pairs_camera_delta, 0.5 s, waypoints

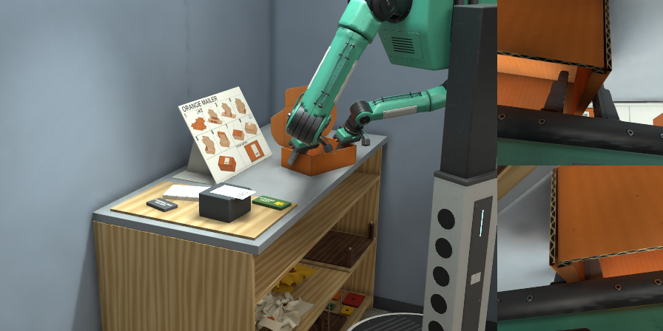R 347 -47 2521, -32 70 63, -77 19 -61, 9. L 170 -19 2377, -33 70 64, -78 18 -60, 30. Base. Camera 730, 0 -95 -30

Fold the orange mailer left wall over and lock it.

R: position x=-1 y=+2 z=+1 rotation rx=+0.6 ry=-0.3 rz=+0.8 grip=-3 | L: position x=-40 y=-65 z=-94 rotation rx=-14.8 ry=+3.7 rz=-11.7 | base forward=+0 left=+0 turn_left=+0.0
